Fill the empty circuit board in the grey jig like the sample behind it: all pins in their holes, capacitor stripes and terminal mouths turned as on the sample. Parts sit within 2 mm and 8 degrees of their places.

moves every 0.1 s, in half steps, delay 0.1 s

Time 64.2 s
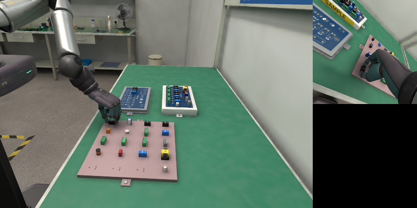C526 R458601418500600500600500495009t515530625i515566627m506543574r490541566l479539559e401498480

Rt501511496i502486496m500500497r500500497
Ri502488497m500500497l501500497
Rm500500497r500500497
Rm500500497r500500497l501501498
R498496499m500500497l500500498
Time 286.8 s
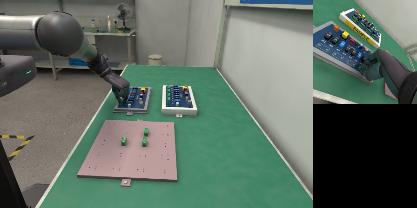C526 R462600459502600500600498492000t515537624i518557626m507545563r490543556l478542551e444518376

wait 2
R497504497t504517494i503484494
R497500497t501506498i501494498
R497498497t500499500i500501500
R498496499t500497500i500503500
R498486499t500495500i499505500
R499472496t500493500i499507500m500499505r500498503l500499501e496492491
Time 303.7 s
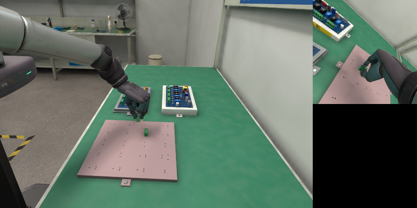C526 R485590410500600500600500494001t515534624i516556626m507545563r490542557l478541551e415504339

R458500642e587520586
R458498642500502500500e587520598
R458500642e583522605
R456500640e578520617
R458498640e571522623
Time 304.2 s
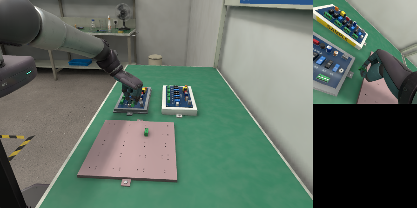C526 R477590438500600500600500493002t515534624i516556626m507546563r490542556l478542551e432508356

R458498640e564522627
R458498640e555522635
R457500636500502498500e547522635
R459500629e536520633
R465506611e526522615
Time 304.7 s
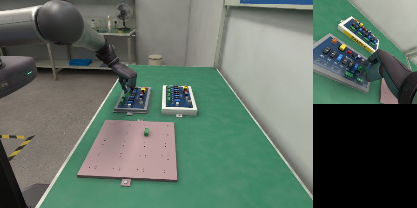C526 R469590466500600499600500492002t515534624i516556626m507546563r490542556l478542551e445512381

R472516589e517526595
R481526556
R489532529
R494528510
R499520502
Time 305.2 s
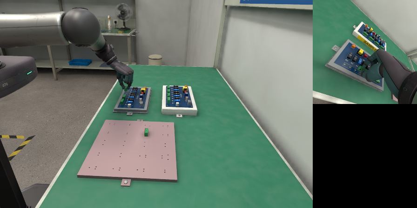C526 R464594483501600499600499492002t515534624i516556626m507546563r490542556l478542551e448518400

R498514499
hold
hold
R498500499
hold
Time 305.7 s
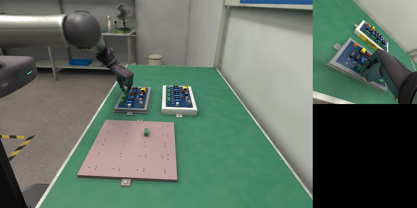C526 R464597484501600499600499492002t515534624i516556626m507546563r490542556l478542551e449519400

hold
hold
hold
R499498496
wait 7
R498500499
R497502497
R497504497
R498506499
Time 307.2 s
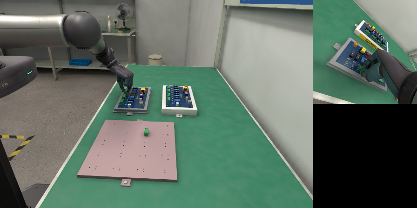C526 R464597483501600499600499492002t515534624i516556626m507546563r490542556l478542551e449519400

R498506499
R498506499
R498504499
hold
hold
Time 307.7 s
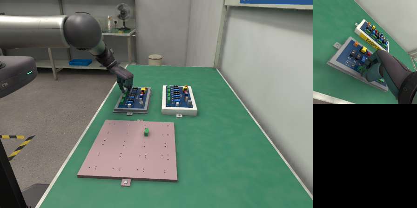C526 R464599483501600499600499492002t515534624i516556626m507546563r490542556l478542551e449519400

hold
R498502499t502513496i502486495r500501500
R498508499t503520493i504479491
R498510499t503521492i504478490
R498510499t503522492
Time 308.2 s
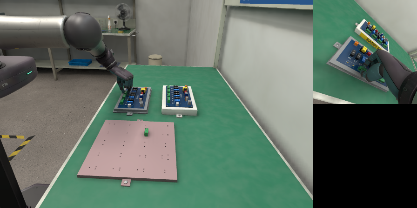C526 R464599483501600499600499492001t515534624i516555626m507546563r490543556l478542551e449520400

hold
hold
R498504499t502516494i502484493
R498498499t501506498i501494498
R498496499t500499500i500501500
R498494499t500497500i500503500
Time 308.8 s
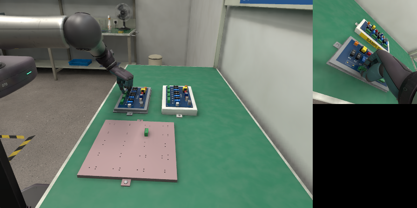C526 R464599483501600499600499492002t515533624i517556626m507546563r490543556l478542551e449520400

R498484499t500495500i500505500
R499470496t500493500i499510499m500498503r500499502l501498504e500488490
R504456483t500496501i498508500m500499504r500498506l500499503e497480472
R510450463t500500501m499499508r500499504l501498505e495474452
R522460429i499501500m499499507l500500503e488474425
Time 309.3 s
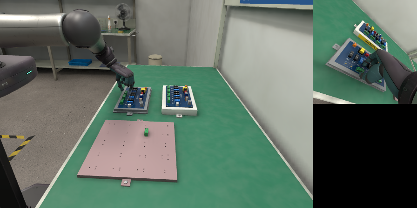C526 R465595482501600499600499492013t515526624i516566625m507544566r490541560l478540554e448518399

R531474400t500501500m500498504r500500502l500500503e479470398
R540488377500498500500m500500502l500500502e469476374
R543496364m500500502r500500502e459478364
R546496359r500500502l501500501e449478366
R546500357m500501502r500500502l501500501e442482370
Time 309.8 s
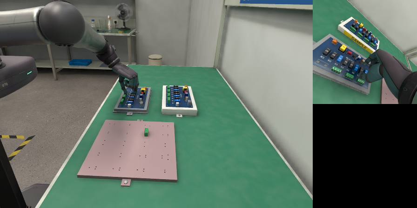C526 R472591461501600499600499493011t515528624i515566625m506543573r490541563l478540558e444513379

R546498357500498502500r500500502e433480376
R546498357l500499501e426478380
R546498357r500499501e422480391
R546500357r500499501e421482402
R546500359e421484412
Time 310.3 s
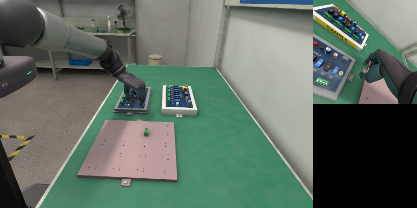C526 R481591433500600500600500494012t515528624i515566625m506544574r490540565l478539559e431508355

R545500362e424484424
R543500370502498500500e429486435
R538502384e438490447
R529512409e456502463
R521524433e474510477
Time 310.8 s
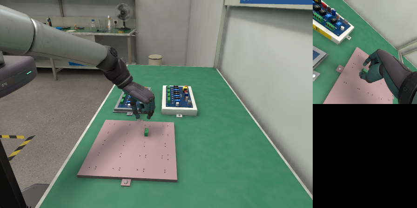C526 R490591408500600500600500494012t515528624i515566625m506544574r490540566l478539559e417505340

R511528460e489518488
R505526480e499520496
R500518492
R500512498
hold
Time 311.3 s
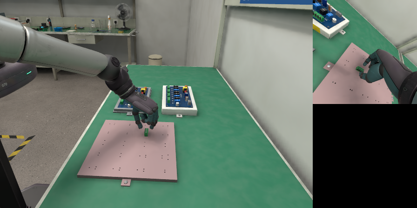C526 R492596401500600501600500495012t515528624i515566625m506544574r490540566l478539559e413508337

hold
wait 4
R497498503
hold
hold
hold
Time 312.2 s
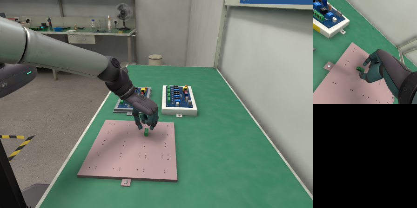C526 R492597401500600501600500494012t515528624i515566625m506544574r490540566l478539559e413509337

hold
R499514502t500505500i500496500
R499526502
R499528502t500505500i500496500
R498518500498500500500t500505500i501496500
R498508500t500504500i501496500
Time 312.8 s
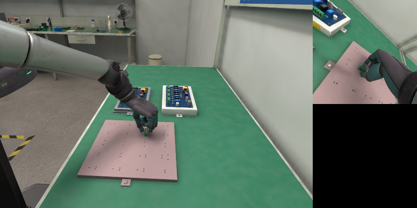C526 R492600401500600501600500494005t515533624i515562625m506544574r490540566l478539559e414510337

Rt500504500i501496500
Rt500501500i499500500
Rt500504498i500496498m500500499
Rt501509497i501492497m500500497r500500497l501501498
Rt501511496i502489496
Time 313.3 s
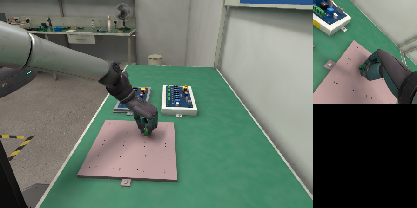C526 R492601401500600500600500494001t515536624i516559625m506544574r490540566l478539559e415511337

Rm500500497r500500497l501501497
Rm500500497r500500497
R498496500m500500497l500500498
R498486500m500500497r500500497l500500498
R499472502e496488499
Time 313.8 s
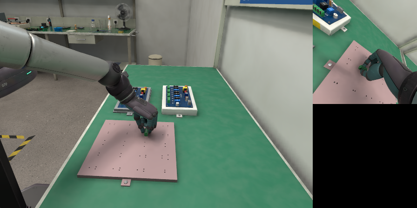C526 R492601401500600500600500494000t515537624i516559625m507544569r490540561l479540555e415511337

R495456514m500500497r500501497l500501498
R489444529
R480450560m500500497r500501498l500501498e520472522
R470460590e537486534
R464478614m500501498r500501498l500501498e555500548
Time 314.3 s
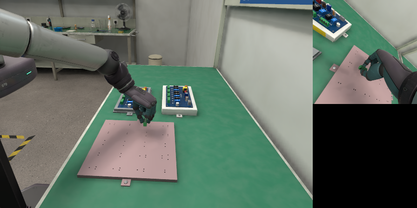C526 R491592407500600500600500494000t515537624i516559625m507544565r490541558l478541552e415506338

R461488629e569508566
R457496636e576516578
R457498638m500500499r500502499e576514585
R455498638500502500500e576518595
R455498638e574518601
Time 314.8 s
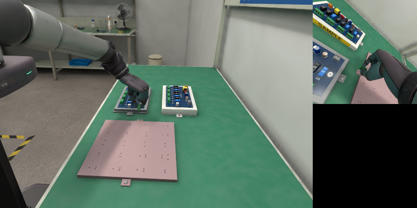C526 R483590432500600500600500494000t515537624i516559625m507545563r490543556l478542551e428507351

R455498638e570518613
R457498636e564516618
R455500636e558522620
R457498636e549520628
R455498636e542522632
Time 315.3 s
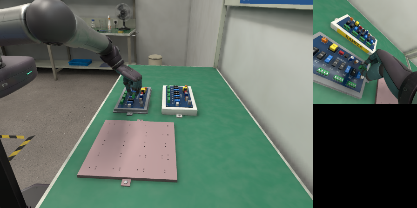C526 R475590460500600500600500493000t515537624i516559625m507545563r490543555l478542551e441511372

R457498636e534522632
R456498632
R460500625
R464510607
R471520585
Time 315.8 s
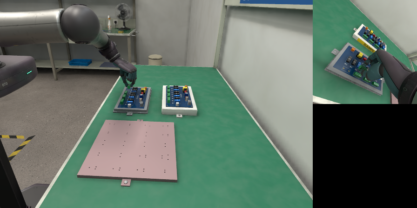C526 R467590486500600499600500493000t515537624i516559625m507545563r490543555l478542551e448514398

R480528552e500530562
R488530528
R494526510
R498520500
R500512498
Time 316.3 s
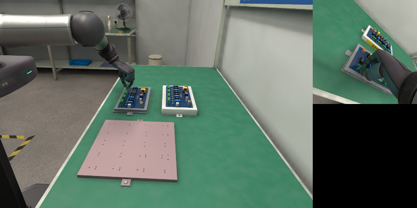C526 R464596495500600500600500493000t515537624i516559625m507545563r490543555l478542551e449519410

R500508498
hold
R498500499
hold
hold
hold
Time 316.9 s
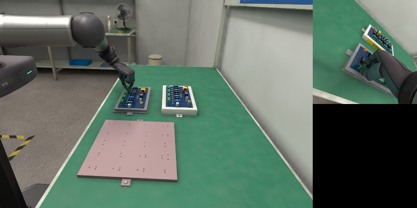C526 R464597495500600500600500493000t515537624i516559625m507545563r490543555l478542551e449520411

R498498499500502500500
R499498496
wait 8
R497500497
R495502497
R495504497
R498506499
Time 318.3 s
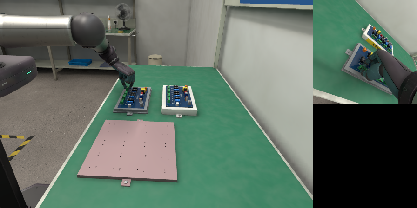C526 R464598495500600500600500493000t515537624i516559625m507545563r490543555l478542551e449520411

R498506499
R498506499
R498504499
hold
hold
